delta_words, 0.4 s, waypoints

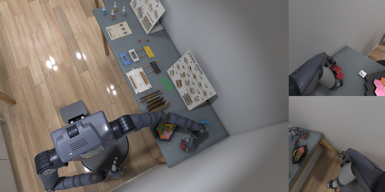R -42 1430 -2, 35 57 74, 61 46 -64, 58, tips 15 -4 124, 15 96 126, 6 43 74, -10 40 66, -21 39 60. L 441 1512 135, -47 88 -3, -7 0 100, 27, tips 15 -16 124, 15 -73 125, 7 -43 70, -10 -40 61, -21 -40 55. Base. Camera 2351, 8 94 34, 100 -9 0

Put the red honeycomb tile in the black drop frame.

R right 0 open 1t500500500i500501499m500500500l500500499 L up 77 tipaway 0 close 15t501487498i501511498m500500496r500499496l500500498 B500500500
